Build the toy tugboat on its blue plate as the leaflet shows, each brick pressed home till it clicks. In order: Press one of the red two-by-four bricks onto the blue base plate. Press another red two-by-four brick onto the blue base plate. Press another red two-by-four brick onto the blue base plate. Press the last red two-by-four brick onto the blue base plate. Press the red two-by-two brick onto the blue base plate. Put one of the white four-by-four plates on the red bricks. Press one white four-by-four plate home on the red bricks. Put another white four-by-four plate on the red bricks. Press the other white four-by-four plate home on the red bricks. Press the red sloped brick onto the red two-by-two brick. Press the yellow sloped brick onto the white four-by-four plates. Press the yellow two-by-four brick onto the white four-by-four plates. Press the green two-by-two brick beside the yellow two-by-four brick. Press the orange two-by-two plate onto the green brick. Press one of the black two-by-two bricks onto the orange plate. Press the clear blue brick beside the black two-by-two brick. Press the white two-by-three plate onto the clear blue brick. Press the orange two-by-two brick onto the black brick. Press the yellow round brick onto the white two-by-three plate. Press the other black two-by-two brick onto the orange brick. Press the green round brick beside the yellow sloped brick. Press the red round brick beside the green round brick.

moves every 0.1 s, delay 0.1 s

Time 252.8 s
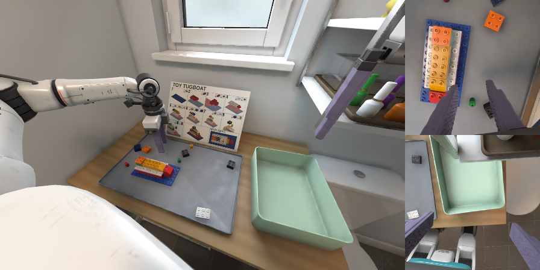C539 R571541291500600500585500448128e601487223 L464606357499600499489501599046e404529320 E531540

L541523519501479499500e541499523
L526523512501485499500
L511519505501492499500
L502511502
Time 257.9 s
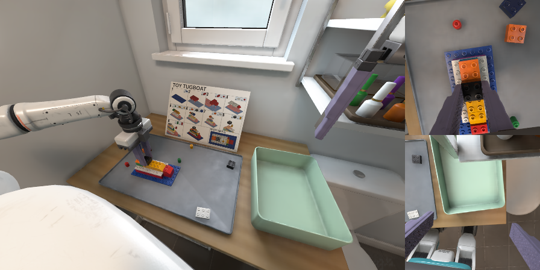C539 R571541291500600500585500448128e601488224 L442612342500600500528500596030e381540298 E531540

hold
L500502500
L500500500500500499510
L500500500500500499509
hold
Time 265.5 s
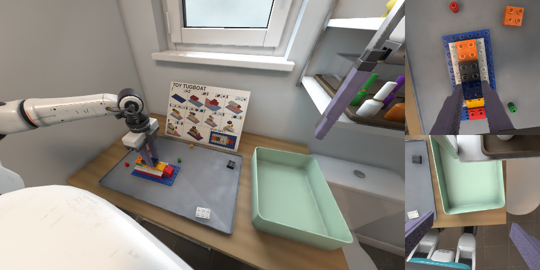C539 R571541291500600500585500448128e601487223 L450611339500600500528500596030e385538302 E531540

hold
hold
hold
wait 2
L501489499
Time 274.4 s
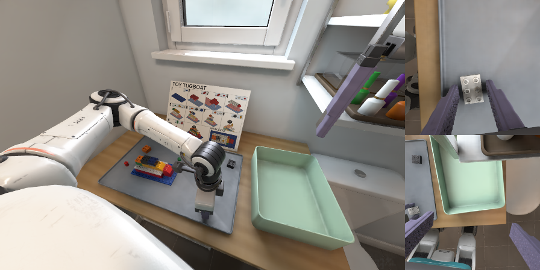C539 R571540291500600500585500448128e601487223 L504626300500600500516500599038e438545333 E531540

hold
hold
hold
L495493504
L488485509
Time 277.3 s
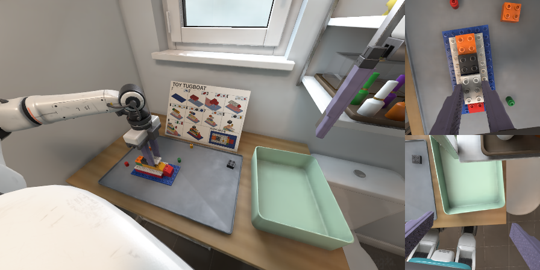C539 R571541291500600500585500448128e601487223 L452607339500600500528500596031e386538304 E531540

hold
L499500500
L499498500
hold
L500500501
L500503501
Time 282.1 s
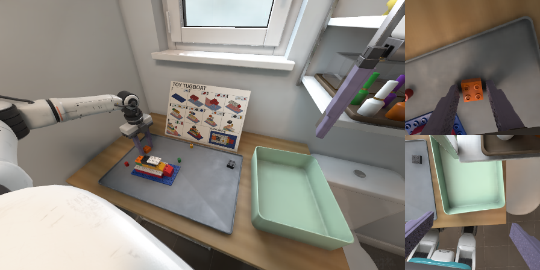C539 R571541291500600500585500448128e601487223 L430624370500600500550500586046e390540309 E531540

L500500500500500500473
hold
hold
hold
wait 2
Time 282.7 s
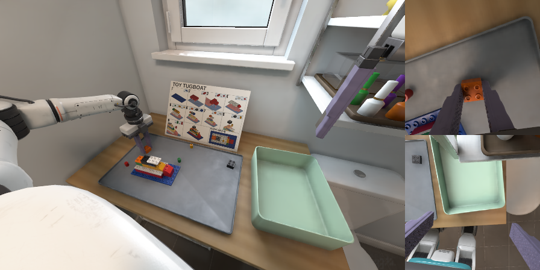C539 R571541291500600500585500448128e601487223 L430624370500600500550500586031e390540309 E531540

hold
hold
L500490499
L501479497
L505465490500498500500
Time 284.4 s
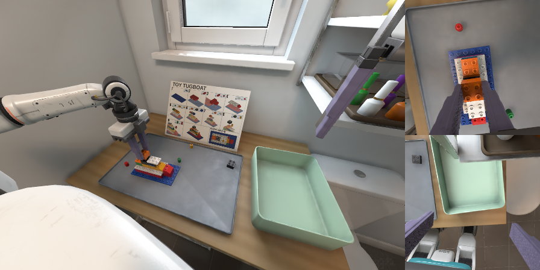C539 R571541291500600500585500448128e601487223 L442603342500600500528500596030e381538298 E531540

L501507500
L501506500
L501505500
L501504500
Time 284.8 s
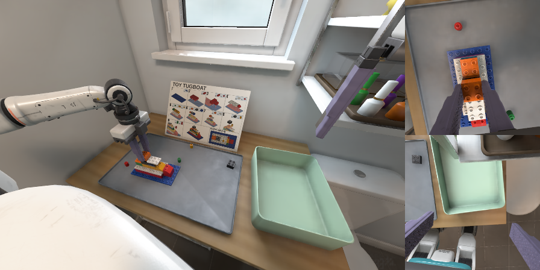C539 R571541291500600500585500448128e601487223 L442606342500600500528500596030e381538298 E531540

L500503500
L500502500
hold
hold
L500505500
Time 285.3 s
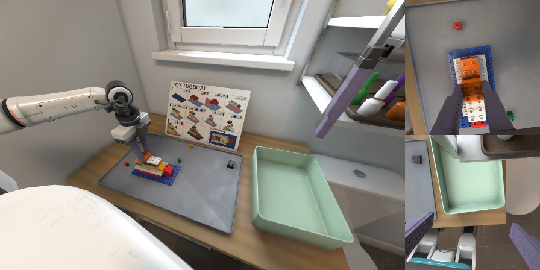C539 R571541291500600500585500448128e601487223 L442606342500600500528500596030e381538298 E531540

L500507500
L500507500
L500505500500500500500
hold
hold
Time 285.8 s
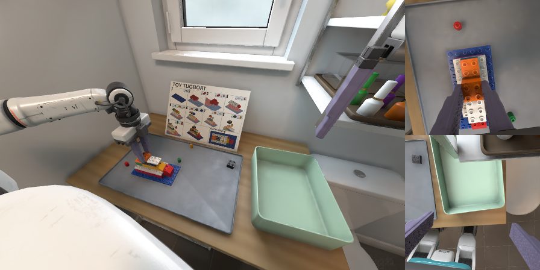C539 R571541291500600500585500448128e601487224 L442607342500600500528500596030e381538298 E531540

L500503500
L500501500500500500510
L500500500500500500509
hold
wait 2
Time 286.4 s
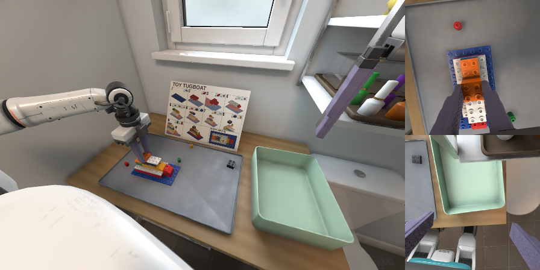C539 R571541291500600500585500448128e601487223 L442607342500600500528500596030e381538298 E531540

hold
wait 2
L501491500
L503481502
L513473510
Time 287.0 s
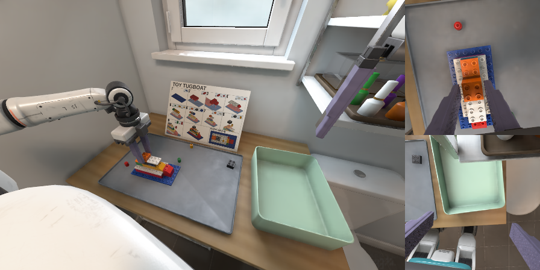C539 R571541291500600500585500448128e601487223 L442605342500600500528500596039e381538298 E531540

L524472520500500500490
L535488528
Re500500500 L542507532e537497539
L543518534
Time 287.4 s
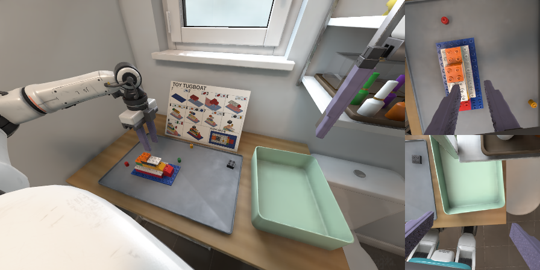C539 R571541291500600500585500448128e601487223 L452596350500600500528500596039e390538309 E531540

L543521535
L543525533
L542525533
L538525531
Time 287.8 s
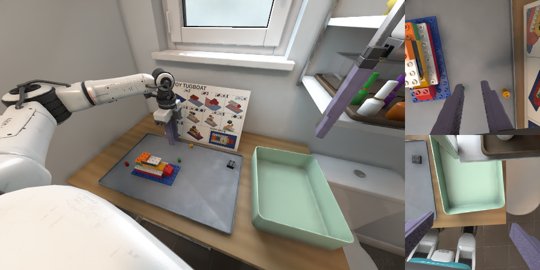C539 R571541291500600500585500448128e601487223 L473606366500600499528501596029e413539326 E531540

L533524527
L523520519
L513515511
L505508505
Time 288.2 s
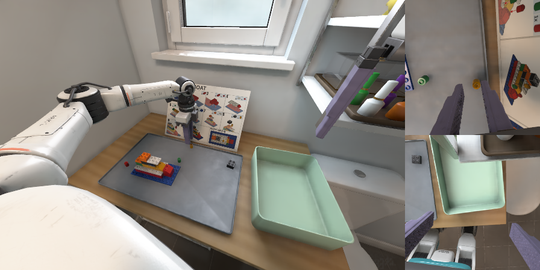C539 R571541291500600500585500448128e601487223 L485614375500600499528501596029e425542331 E531540

hold
hold
hold
L500506499
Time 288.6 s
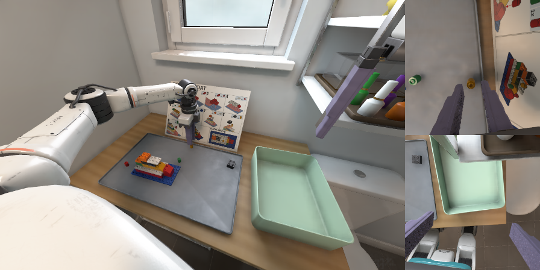C539 R571541291500600500585500448128e601487223 L486616376500600500528500596029e427543331 E531540

L500511497
L500514498
L500513500
L500511500
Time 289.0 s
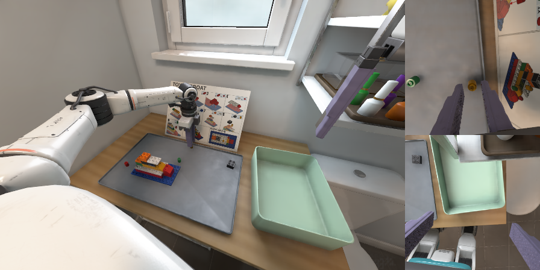C539 R571541291500600500585500448128e601487223 L486620376500600500528500596029e426544331 E531540

L500507500
hold
hold
L500500500500500500477
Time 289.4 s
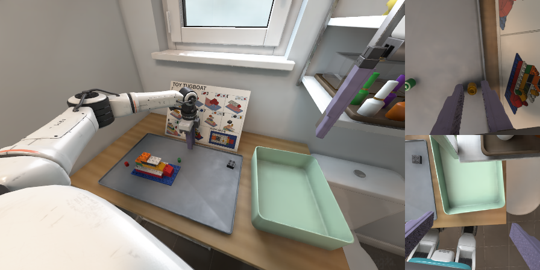C539 R571541291500600500585500448128e601487223 L486623376500600500528500596029e427546331 E531540

hold
hold
hold
hold
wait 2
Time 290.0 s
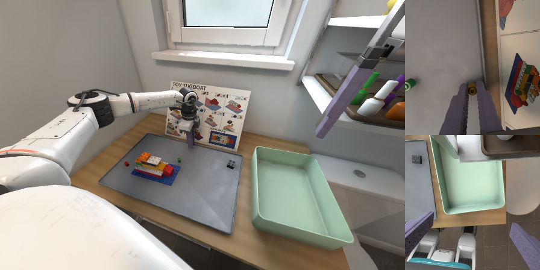C539 R571541291500600500585500448128e601487223 L486623376500600500528500596014e427546331 E531540

hold
L498490497
L494479493
L483470482e475486493
L473468470e462483487
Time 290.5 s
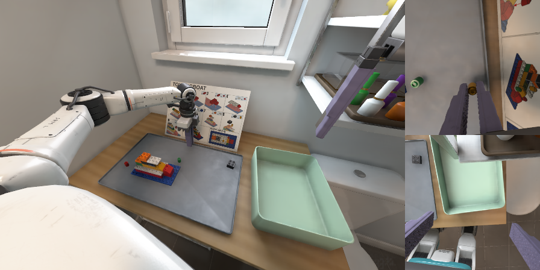C539 R571541291500600500585500448128e601487223 L483616372500600501528499596014e421543329 E531540

L465470462
L461475457
L460477456
L460479456
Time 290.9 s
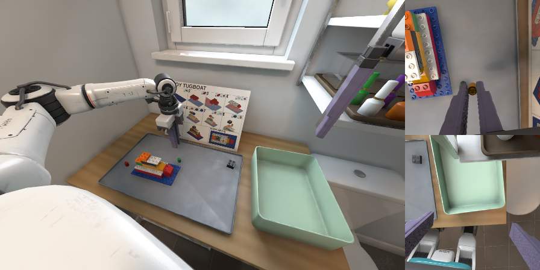C539 R571541291500600500585500448128e601487223 L467604354501600501528499596014e400538318 E531540

L462483458
L465489461
L475498473
L486506485
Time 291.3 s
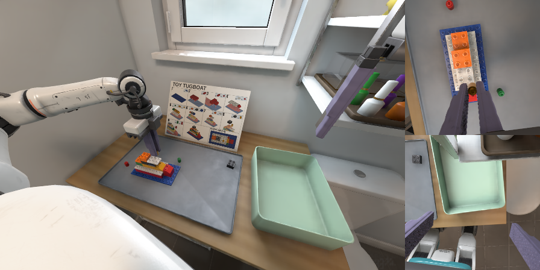C539 R571540291500600500585500448128e601487224 L453599339501600501528499596014e386538304 E531540

L495507494
hold
hold
hold
L500503500
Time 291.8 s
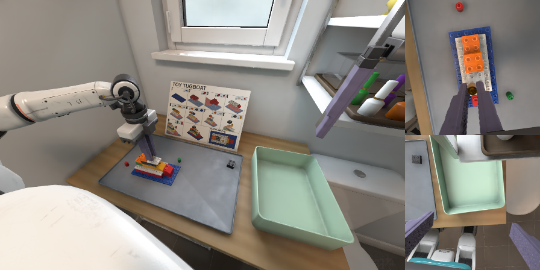C539 R571541291500600500585500448128e601487223 L451600337500600500528500596014e385538303 E531540

L500506500
L500506500
L500504500
L500504500
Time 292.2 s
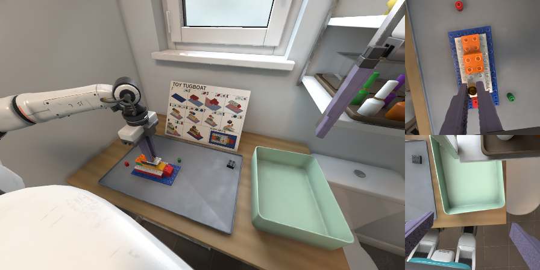C539 R571541291500600500585500448128e601487223 L451603337500600500528500596014e385538303 E531540

L500504500
hold
hold
L499505500
L499506500
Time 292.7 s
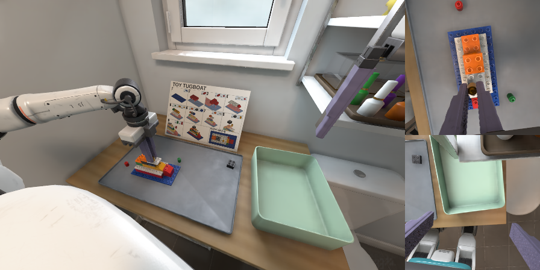C539 R571541291500600500585500448128e601487223 L451603337500600500528500596014e385538303 E531540

L499507500
hold
hold
L499504500
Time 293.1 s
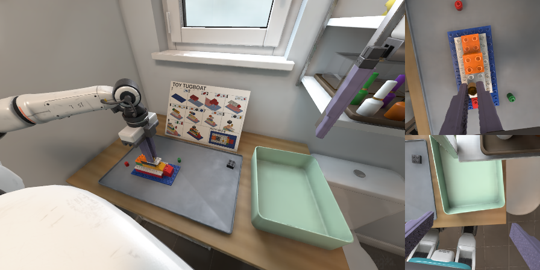C539 R571541291500600500585500448128e601487224 L451603337500600501528499596014e384538303 E531540

L499503500
L499502500
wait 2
L499500500
L499498500
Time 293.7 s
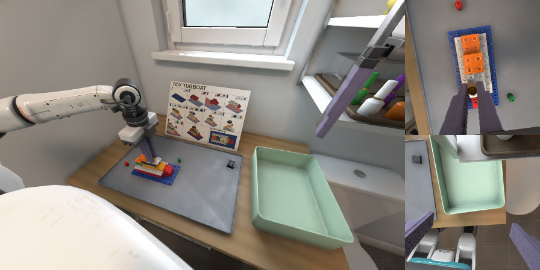C539 R571541291500600500585500448128e601487223 L451603337500600500528500596014e384538303 E531540

hold
L499500500
L500502500
L500503500
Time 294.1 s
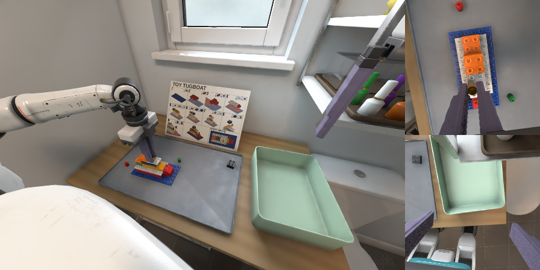C539 R571540291500600500585500448128e601487223 L451603337500600500528500596014e384538302 E531540

L500503500
hold
hold
L499498500
L499496500
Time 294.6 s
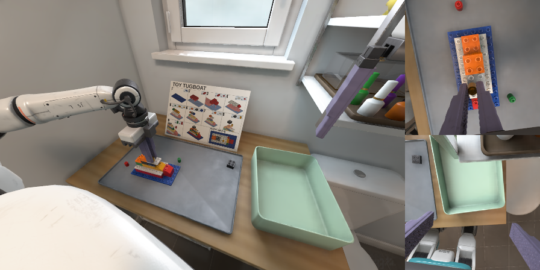C539 R571541291500600500585500448128e601487223 L451603337500600500528500596014e384538302 E531540

L500497501
L501501500
L501503500
L500503500
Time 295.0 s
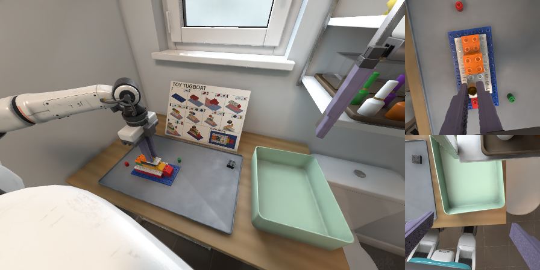C539 R571541291500600500585500448128e601487223 L451603337500600500528500596014e384538302 E531540

hold
hold
L500504500
L500506500
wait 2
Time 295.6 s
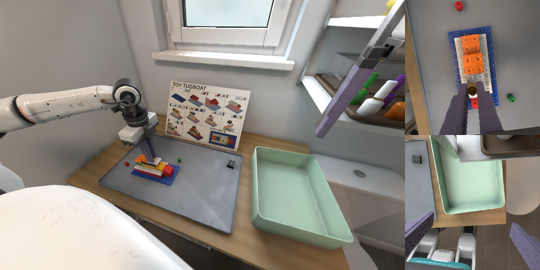C539 R571541291500600500585500448128e601487224 L451603337500600500528500596014e384538303 E531540

L500504500
L500503500
L500502500
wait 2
L499500500
L499498499
hold
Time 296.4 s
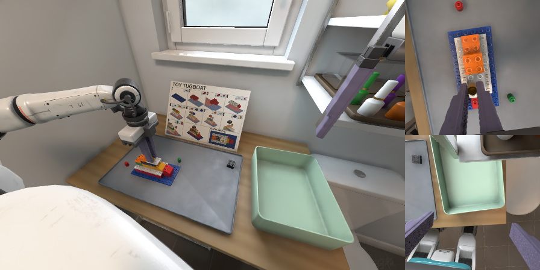C539 R571541291500600500585500448128e601487223 L451603337500600500528500596014e384538302 E531540

L500500500
L500502501
L500503500
L500502500
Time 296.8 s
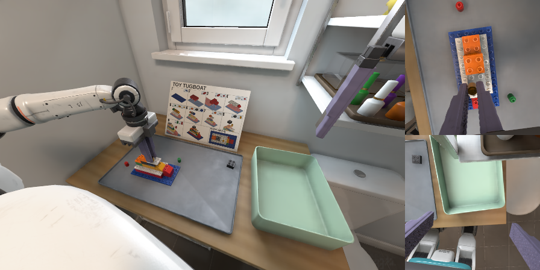C539 R571540291500600500585500448128e601487223 L451603337500600500528500596014e384538302 E531540

hold
hold
L500503500
L500505500
hold
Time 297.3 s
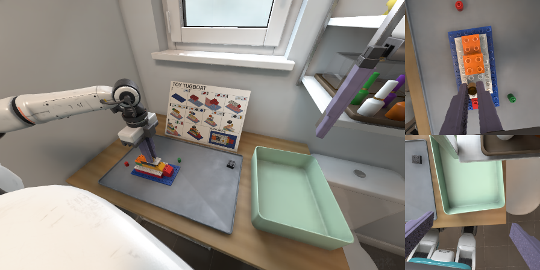C539 R571541291500600500585500448128e601487223 L451604337500600500528500596014e384538302 E531540

hold
L500501500
L500500500500500500510
L500500500500500500509
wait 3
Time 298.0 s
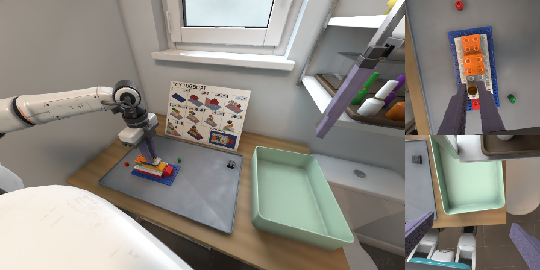C539 R571541291500600500585500448128e601487223 L451604337500600500528500596023e384538302 E531540

hold
L500500500
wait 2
L501491500
L505481501
L521476503500501500500
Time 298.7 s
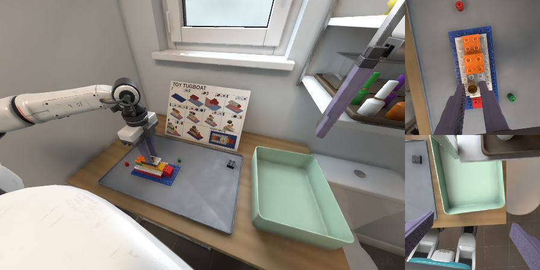C539 R571541291500600500585500448128e601487223 L452600337500600500528500596023e385538303 E531540

L537477504499502500522
Re500500501 L549488506500503501500e538493538
L555502507500503500500
L557509507500503500500
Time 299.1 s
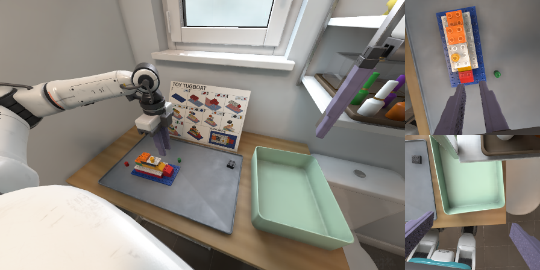C539 R571541291500600500585500448128e601487223 L472595340500600500532500595038e400536318 E531540

L558513507500504500500
L558513507500504499500
L557513507500504499500
L557513507501504499500
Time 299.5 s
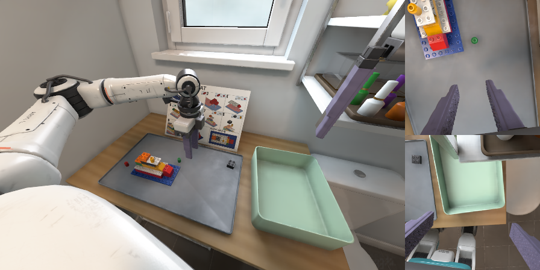C539 R571541291500600500585500448128e601487223 L497600343499600499537501593045e423537330 E531540

L557513507501504499500e554503513
L557514508501503499500e554502508
L556516508501503499500
L549520507500504499500
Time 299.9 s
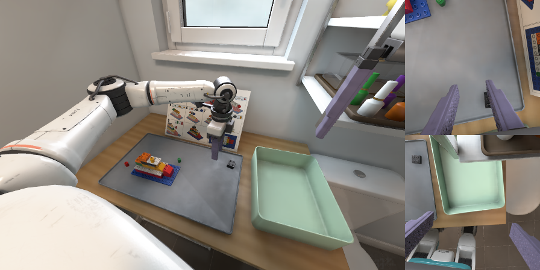C539 R571541291500600500585500448128e601487223 L522606346499600500542501591045e448539334 E531540

L541523505500504499500
L525523504
L511519503501501499500
L502511502
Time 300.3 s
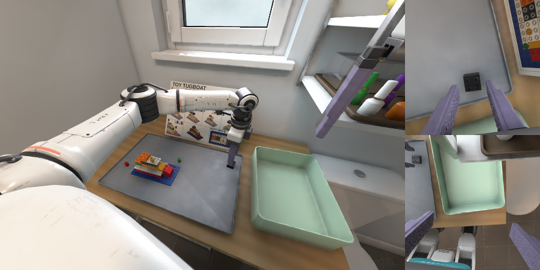C539 R571541291500600500585500448128e601487223 L534615347499600499545501589045e461543333 E531540

hold
hold
hold
L499506499
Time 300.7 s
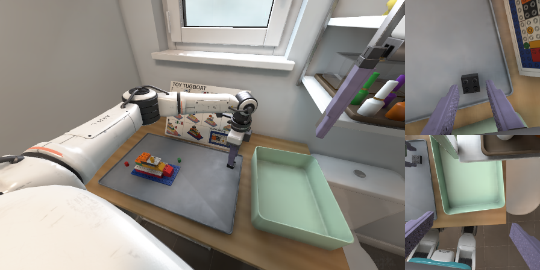C539 R571541291500600500585500448128e601487223 L534616347500600500545500589045e460543333 E531540

L498513497
L498517498
L500516499
L500512500
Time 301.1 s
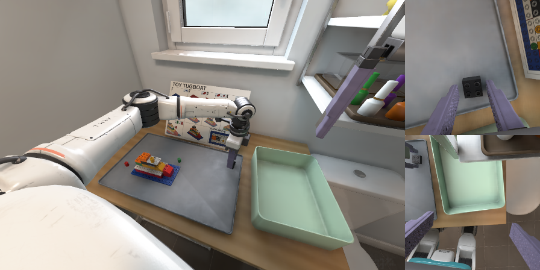C539 R571541291500600500585500448128e601487223 L533622347500600500545500589045e460546333 E531540

L500508500
hold
hold
L500500500500500500473
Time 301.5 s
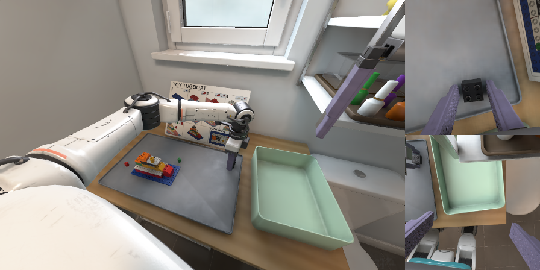C539 R571541291500600500585500448128e601487223 L533625347500600500545500589045e460547332 E531540

hold
hold
hold
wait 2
L497490500
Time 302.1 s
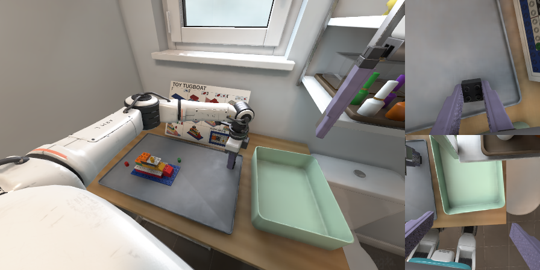C539 R571541291500600500585500448128e601487223 L533625347500600500545500589030e460547332 E531540

L491479500
L475472499500499500500
L457471498500498500500
L446475497500497500500
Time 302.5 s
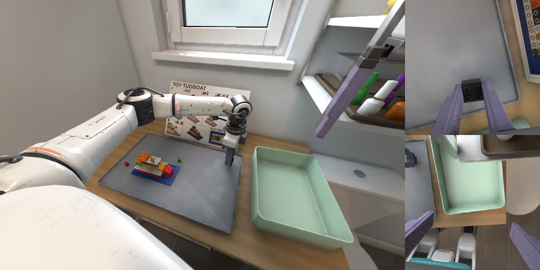C539 R571541291500600500585500448128e601487223 L525615346500600501544499590030e448542334 E531540

L441480497499496501500
L440483497499496501500
L440484497499497501500
L439484496499497501500
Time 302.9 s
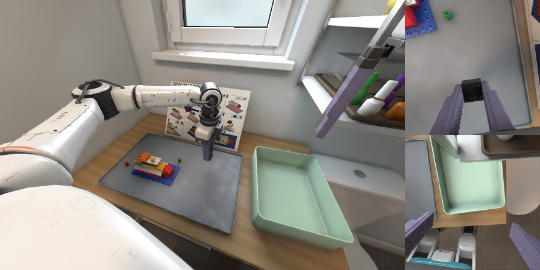C539 R571541291500600500585500448128e601487223 L504607345501600501540499592030e429540332 E531540

L439484497499497501500
L439484497499496501500
L439484497499496501500
L439484497500497501500
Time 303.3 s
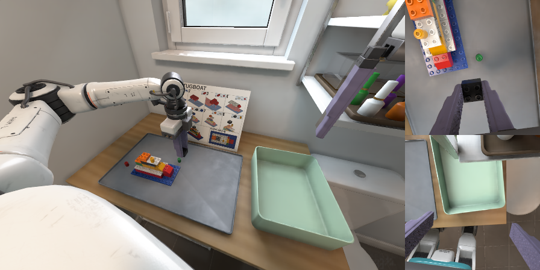C539 R571541291500600500585500448128e601487223 L477600344501600500535500593030e405538322 E531540

L440485497500497500500
L443492497499497501500
L449500498499497501500
L466509499
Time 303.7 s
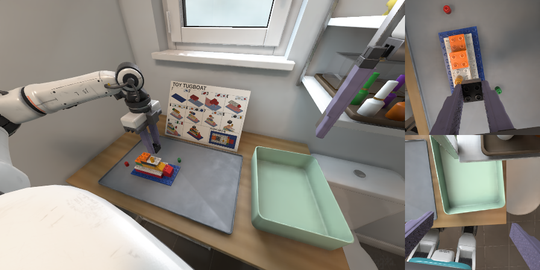C539 R571541291500600500585500448128e601487223 L452594342501600500531499595030e387537305 E531540

L484513499500499501500
L495510499
hold
hold
